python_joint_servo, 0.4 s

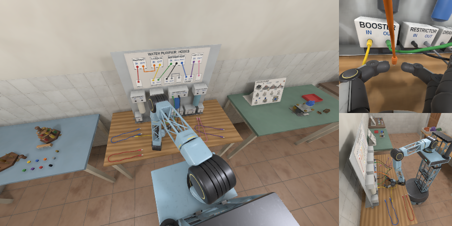R joints -11 88 10 106 -147 96 -96, 715 79 850, 92 -34 -20, -33 -94 8, 24, tips 0 -25 158, 30 125 157, 0 23 160, -30 119 162. Torso joints 745. Base. Head -16 50. Camera 15 184 1892, 62 -18 -77, -27 -96 0
arm.servo_j([-0.198, 1.542, 0.180, 1.853, -2.564, 1.674, -1.671])
arm.gripper.move(0.024)
arm.move_thumb(0.000, -0.025, 0.158)
arm.move_index(0.030, 0.125, 0.157)
arm.move_middle(0.000, 0.023, 0.160)
arm.move_ring(-0.030, 0.119, 0.162)
torso.move(0.745)
base.move(0.000, 0.000, 0.000)
head.move(-0.278, 0.873)

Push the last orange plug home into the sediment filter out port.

arm.servo_j([-0.245, 1.517, 0.120, 1.824, -2.517, 1.599, -1.640])
arm.move_ring(-0.030, 0.124, 0.157)
